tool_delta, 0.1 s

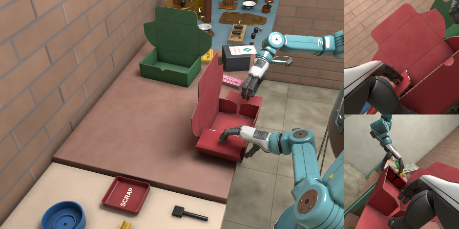R 254 768 1025, -29 91 -29, -52 -40 -75, 44, tips 15 18 124, 21 77 125, 4 78 125. L 168 787 779, -44 84 30, 77 53 -35, 77, tips 15 0 125, 21 -92 126, 4 -93 125. Base. Camera 849, -3 64 77, 100 5 0

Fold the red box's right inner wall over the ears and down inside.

R497448491488495497502t500498500i500500500m500500500 L497515515491500500485t500500500i500506500m500528497 B500500500
